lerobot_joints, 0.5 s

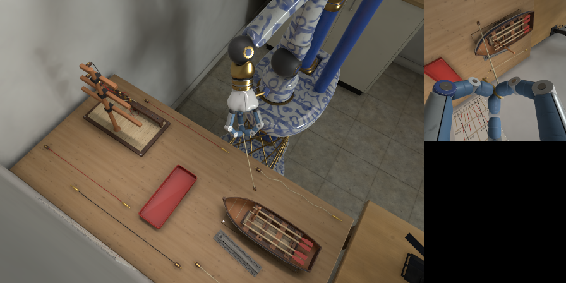R joints 11 -10 -2 124 36 53 -71, 440 34 367, 40 40 -82, 65 51 56, 7, tips 0 -12 131, 9 4 131, -11 5 131. Torso joints 590. Base. Camera 884 164 1152, -42 -22 -88, -55 83 6
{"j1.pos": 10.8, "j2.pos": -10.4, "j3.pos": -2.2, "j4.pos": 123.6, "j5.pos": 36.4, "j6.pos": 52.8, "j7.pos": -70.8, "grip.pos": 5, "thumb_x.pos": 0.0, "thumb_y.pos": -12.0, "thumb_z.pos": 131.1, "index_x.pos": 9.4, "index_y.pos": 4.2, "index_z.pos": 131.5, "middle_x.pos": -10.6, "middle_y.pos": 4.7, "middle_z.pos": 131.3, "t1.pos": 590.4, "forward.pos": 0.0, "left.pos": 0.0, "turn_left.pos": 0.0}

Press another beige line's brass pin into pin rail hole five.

{"j1.pos": 10.2, "j2.pos": -5.8, "j3.pos": -5.7, "j4.pos": 132.8, "j5.pos": 44.9, "j6.pos": 44.2, "j7.pos": -87.2, "grip.pos": 0, "thumb_x.pos": 0.0, "thumb_y.pos": -12.3, "thumb_z.pos": 131.6, "index_x.pos": 2.4, "index_y.pos": 3.0, "index_z.pos": 126.6, "middle_x.pos": -3.8, "middle_y.pos": 4.4, "middle_z.pos": 127.4, "t1.pos": 590.5, "forward.pos": 0.0, "left.pos": 0.0, "turn_left.pos": 0.0}
